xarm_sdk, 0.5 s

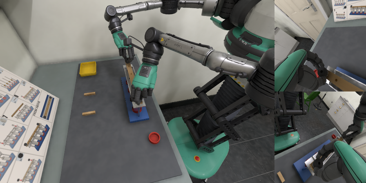R 536 -229 162, 1 1 -100, -43 90 1, 23, tips 15 28 124, 24 66 125, 6 67 125, -10 43 56, -22 42 51. L 536 52 160, 1 -2 -100, -58 -81 1, 23, tips 13 -28 124, 23 -66 125, 6 -65 124, -10 -43 56, -22 -42 51. Base. Camera 619 402 551, -15 -69 -71, -98 21 0
right.set_servo_cartesian([536.4, -229.4, 161.9, 179.7, 0.6, -154.7])
right.set_gripper_position(202)
right.move_thumb(15.0, 28.4, 124.2)
right.move_index(23.7, 65.9, 125.1)
right.move_middle(5.6, 66.5, 124.8)
right.move_ring(-10.3, 42.8, 56.0)
right.move_little(-21.9, 41.5, 51.0)
left.set_servo_cartesian([536.4, 52.5, 160.4, 179.1, -1.1, -35.6])
left.set_gripper_position(202)
left.move_thumb(13.1, -27.7, 124.2)
left.move_index(23.2, -66.0, 124.9)
left.move_middle(6.3, -65.2, 124.3)
left.move_ring(-10.0, -42.6, 55.9)
left.move_little(-21.9, -41.6, 51.3)
base.move(0.0, 0.0, 0.0)

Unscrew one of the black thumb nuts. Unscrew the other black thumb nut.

right.set_servo_cartesian([537.4, -228.9, 161.3, 179.8, 0.0, -143.6])
right.set_gripper_position(71)
right.move_thumb(14.8, 41.7, 120.8)
right.move_index(22.9, 59.9, 123.6)
right.move_middle(6.5, 60.7, 122.9)
right.move_ring(-10.4, 43.0, 55.6)
right.move_little(-21.2, 40.8, 51.4)
left.set_servo_cartesian([538.2, 52.5, 159.9, 179.7, -0.5, -24.6])
left.set_gripper_position(69)
left.move_thumb(17.7, -41.2, 120.9)
left.move_index(22.4, -61.1, 123.7)
left.move_middle(6.3, -61.7, 123.2)
left.move_ring(-10.1, -42.8, 55.6)
left.move_little(-21.5, -41.6, 51.3)
base.move(0.1, 0.0, 0.0)
